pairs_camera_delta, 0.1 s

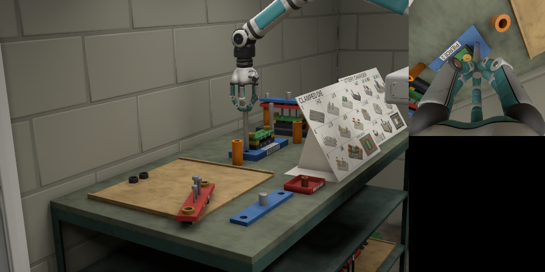R 152 -106 1906, 4 97 23, -81 -11 58, 14, tips 0 -14 146, 14 -5 146, 9 12 147, -9 12 147, -14 -4 147. Base. Camera 544, -4 -97 -23

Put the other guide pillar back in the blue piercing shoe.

position x=+0 y=+0 z=+0 rotation rx=+0.2 ry=-0.3 rz=+0.1 grip=-14 thumb thumb_x=+0 thumb_y=+19 thumb_z=-12 index index_x=-26 index_y=+8 index_z=-19 middle middle_x=-20 middle_y=-24 middle_z=-23 ring ring_x=+19 ring_y=-24 ring_z=-22 little little_x=+28 little_y=+9 little_z=-21 | base forward=+0 left=+0 turn_left=+0.0
